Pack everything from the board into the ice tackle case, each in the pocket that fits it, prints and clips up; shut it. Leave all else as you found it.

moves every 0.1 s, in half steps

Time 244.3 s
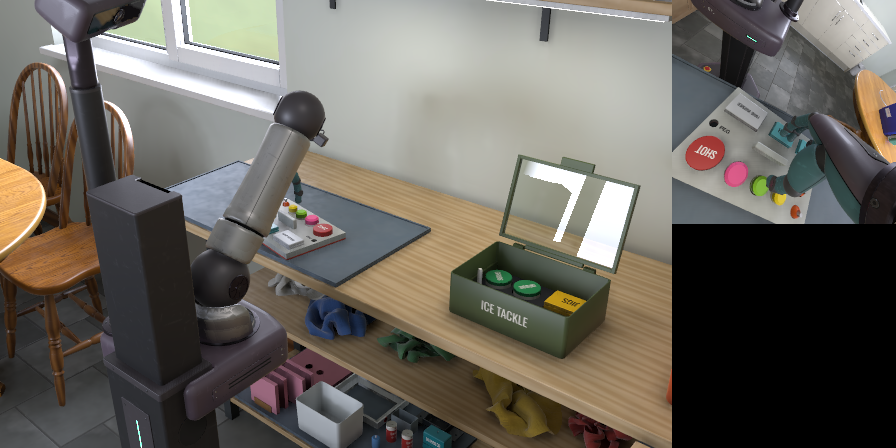C526 R464700683514599510420517442064t515509624i524588625m506588625r490540566l479539560e479620612

Rt500512500i500488500m500488500
Rt500509500i500488500m500488500
Rt500498500i500499500m500499500
Rt500505499i500497499m500498499r500500499l500500499
Rt500503500i500496500m500496500
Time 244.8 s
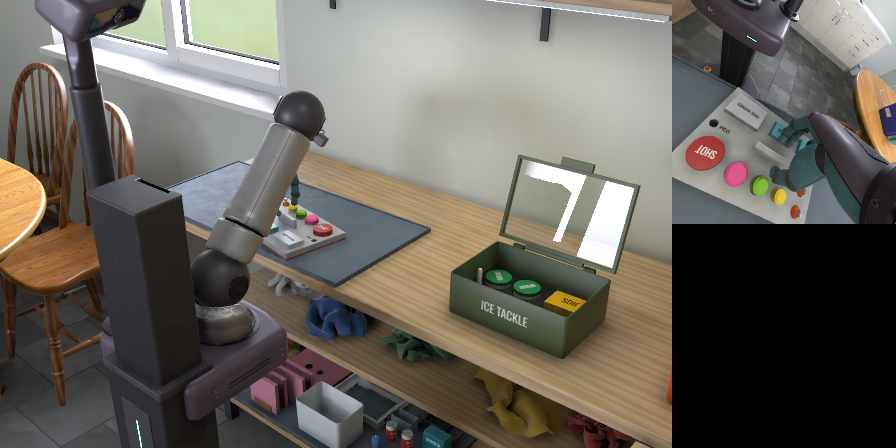C526 R464700683514599510420517442039t515521624i524575625m506575625r490540566l479539560e479620612

Rt500507499i500494499m500495499
Rt501511498i499492499m500493499r500500497l500500497
Rt500499500i500501500m500501500r500500501l500500501
Rt500504499i500498500m500498500r500501500l501500500
Rt499496501i501502501m500501501r500500502l500500502
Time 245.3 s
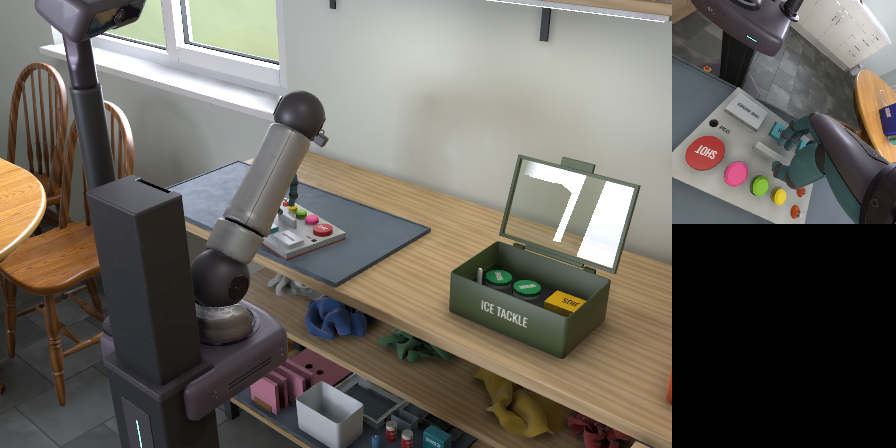C526 R464700683514599510420517442024t515529623i523568625m506569624r490540565l479539559e479620612

Rt500504500i500498500m500497500r500500499l500500499
Rt500496501i500501501m500500501
Rr500500501l501500500
Ri500501500r500500501
hold
Rl500500501
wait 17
Rt500502500i500498500m500498500
R501508498t500503500i500499500
